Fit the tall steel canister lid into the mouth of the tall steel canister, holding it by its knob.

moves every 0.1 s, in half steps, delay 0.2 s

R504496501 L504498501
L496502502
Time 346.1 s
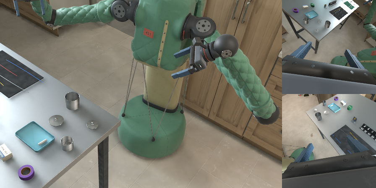C542 R377696602526566429409491459110e373760714 L546685498423561518514488598110e666748505

L483508500
R501498501 L459518497498498496500
L435530496498496493500
L416540495498494490500
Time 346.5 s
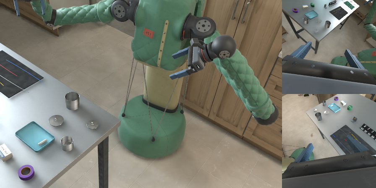C542 R378695602526566429409492459110e372760714 L543686498423561518514488598110e665748505

L406546494498494490500
L406544494497492489500
L406546494497492489500
L406546494497492489500
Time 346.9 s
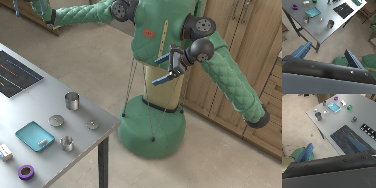C542 R377696601526566429409492459110e373760714 L525695497427567515509488599110e653749499

L405546493497492486491
L404546491497490486500
L405546493497490486483e405500478
L408546492497490486500e406502483
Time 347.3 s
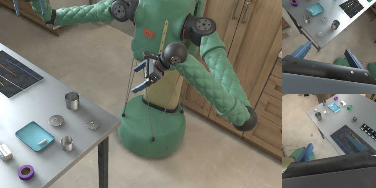C542 R377696602526566429409492459110e373760714 L504705495434574510503490599108e637748493

L406546494495490485491
L405544493495490485500
L408546492497490486491
L408546492497492486500
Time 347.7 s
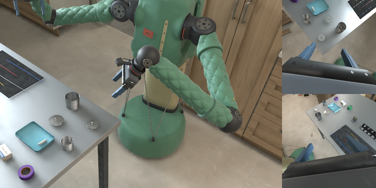C542 R377696602526566429409492459110e372760715 L484715493442581504495492600084e618747489

L409548491497492486492
L408548492497490486500
L408552492497490486494
L411552492495492487500
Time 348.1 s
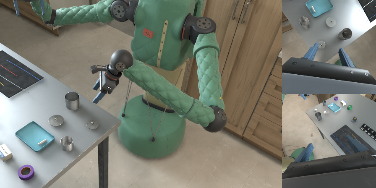C542 R377696602526566429409492459110e372760715 L464726491451587499489495599067e600745487

L412554494497492489497
L414558495498492490500e410508516
L415564494498494490500e411512521
L419564492497496492500e417516523
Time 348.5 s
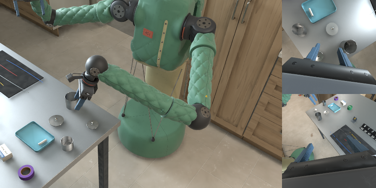C542 R377696602526566429409492459110e372760715 L445738490460592495482498598058e582743488

L423564493497496494500e426514523
L439556497e441518521
L456540497
L474524498
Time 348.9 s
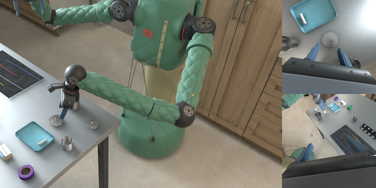C542 R377696602526566429409492459110e372760714 L428752489466594493479500598058e566745492

L490510499
L499502501
L501498501
hold
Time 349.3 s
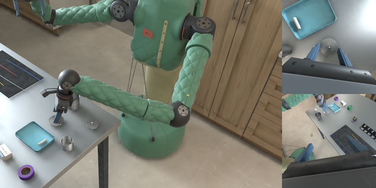C542 R377696602526566429409492459110e372760715 L422757488465594493479500598058e561747494

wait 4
L504494501
L506494500
L506494500
hold
hold
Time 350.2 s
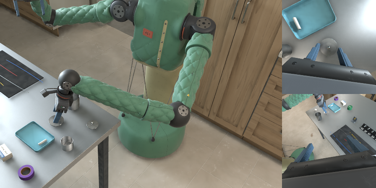C542 R377696602526566429409492459110e372760715 L423757488465593492479500598058e561748494

L499506501500500500478
L496514502500500500466
L497518500
L500514500
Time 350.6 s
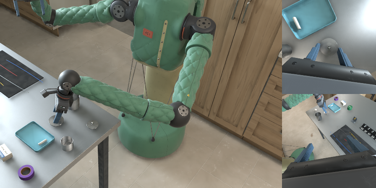C542 R377696602526566429409492459110e372760715 L422758488465594493479500598057e561748494

L500508500
hold
hold
L503496503500500500476
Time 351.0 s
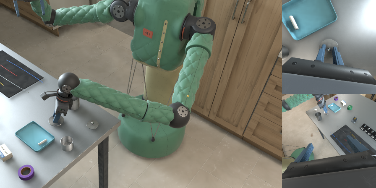C542 R377696602526566429409492459110e372760715 L422761488465594493479500598024e561749495

hold
hold
L503498500
L503496500
L503488500
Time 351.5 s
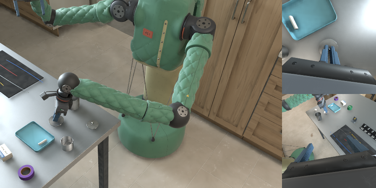C542 R377696602526566429409492459110e372760715 L422761488466594493479500598008e561749495

L503474503
L509450508
L516430515500502500500
L530420526500504500500
L542422537500506500500
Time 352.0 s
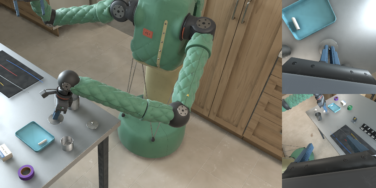C542 R377696602526566429409492459110e372760715 L422756489465594493479500598008e560747494

L555444547500508500500
L562470554500508500500e531512494
L552492547
L538500533
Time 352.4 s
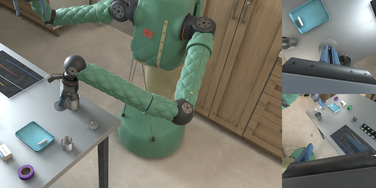C542 R377696602526566429409492459110e372760714 L430741496465593493483501599008e564741492

L520500519501502499500
L510500510
hold
L506498503
